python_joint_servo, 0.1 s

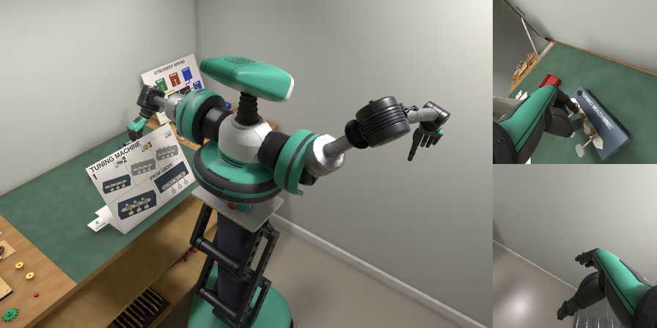R joints 15 147 -28 112 -28 35 163, 391 -450 418, 0 0 -100, 100 0 0, 96, tips 15 -12 123, 21 106 124, 4 106 125, -13 107 122, -28 104 102. L joints 9 84 -47 48 82 -81 132, 115 772 57, -1 0 -100, 98 -22 -1, 2, tips 15 -35 124, 16 -60 126, 7 -44 74, -10 -40 65, -21 -39 59. Torso joints 401. Base. Camera -746 -526 1092, 64 44 -62, 60 -80 5
right.servo_j([0.269, 2.565, -0.496, 1.956, -0.483, 0.609, 2.848])
right.gripper.move(0.096)
right.move_thumb(0.015, -0.012, 0.123)
right.move_index(0.021, 0.106, 0.124)
right.move_middle(0.004, 0.106, 0.125)
right.move_ring(-0.013, 0.107, 0.122)
right.move_little(-0.028, 0.104, 0.102)
left.servo_j([0.152, 1.469, -0.829, 0.833, 1.437, -1.412, 2.312])
left.gripper.move(0.002)
left.move_thumb(0.015, -0.035, 0.124)
left.move_index(0.016, -0.060, 0.126)
left.move_middle(0.007, -0.044, 0.074)
left.move_ring(-0.010, -0.040, 0.065)
left.move_little(-0.021, -0.039, 0.059)
torso.move(0.401)
base.move(0.000, 0.000, 0.000)

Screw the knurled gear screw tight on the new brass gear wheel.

left.servo_j([0.131, 1.493, -0.838, 0.870, 1.451, -1.384, 2.298])
left.gripper.move(0.001)
left.move_thumb(0.016, -0.041, 0.122)
left.move_index(0.017, -0.049, 0.123)
left.move_middle(0.007, -0.044, 0.073)
left.move_ring(-0.010, -0.040, 0.064)
left.move_little(-0.021, -0.039, 0.058)
